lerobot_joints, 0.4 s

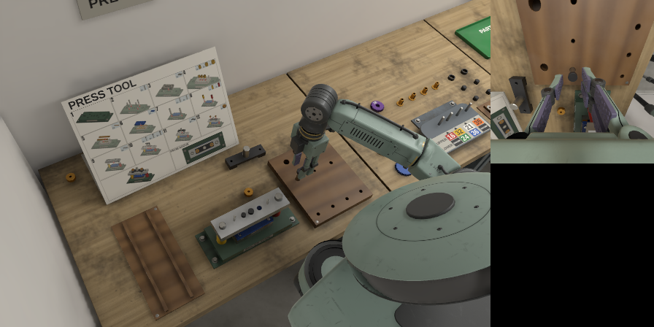R joints 103 105 -70 122 114 -98 -57, 517 -229 947, 0 0 -100, -99 16 0, 32. Torso joints 603. Base. Camera 135 382 1931, 40 -41 -82, -65 -76 6
{"j1.pos": 103.1, "j2.pos": 105.4, "j3.pos": -69.9, "j4.pos": 122.4, "j5.pos": 114.1, "j6.pos": -98.0, "j7.pos": -57.2, "grip.pos": 27, "t1.pos": 603.3, "forward.pos": 0.0, "left.pos": 0.0, "turn_left.pos": 0.0}

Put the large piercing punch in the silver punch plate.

{"j1.pos": 103.4, "j2.pos": 104.2, "j3.pos": -71.0, "j4.pos": 123.6, "j5.pos": 112.5, "j6.pos": -97.2, "j7.pos": -57.0, "grip.pos": 27, "t1.pos": 603.3, "forward.pos": -0.2, "left.pos": 0.0, "turn_left.pos": 0.0}
